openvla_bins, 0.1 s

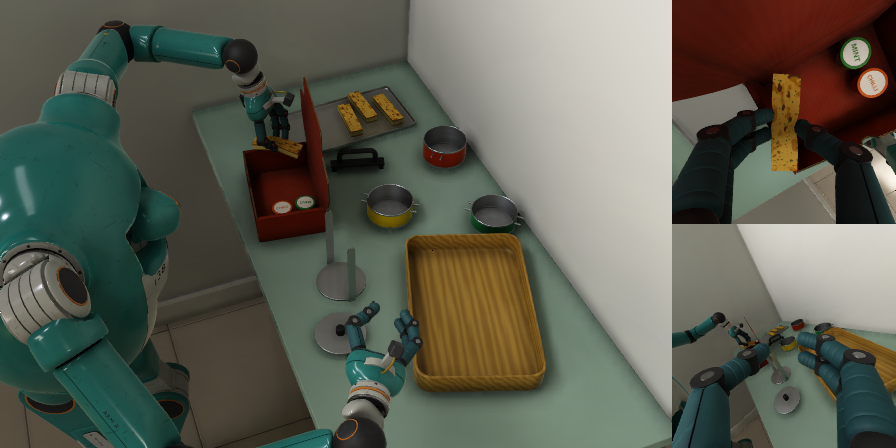R 80 144 1345, 21 -65 73, 92 39 9, 30, tips 0 -24 145, 12 23 147, -12 23 147. L -134 -189 1958, 27 67 69, -33 74 -59, 21, tips 0 19 145, 12 -19 147, -12 -19 146. Base. Camera 2151, -2 -70 -71

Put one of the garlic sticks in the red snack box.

128 128 128 128 128 128 61 128 128 128 128 128 128 128 128 128 132 137 119 128 118 118 39 128 128 128 128 128 128 128 128 128 128 128 128
